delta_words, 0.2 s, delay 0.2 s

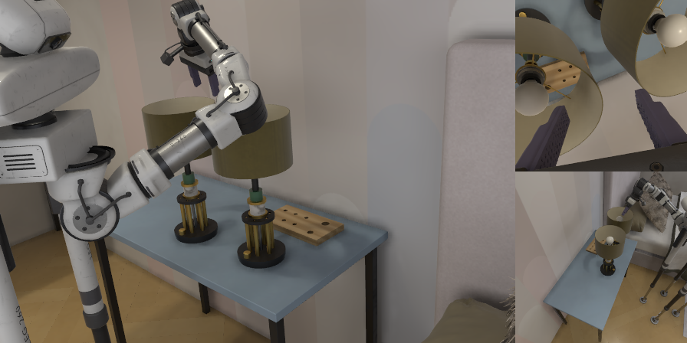R -166 266 1408, 7 90 43, -69 -27 67, 68. Base. Camera 802, -3 35 94, 100 8 0

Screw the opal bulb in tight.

R left 16 up 17 near 40 tipaway 0 B500500500
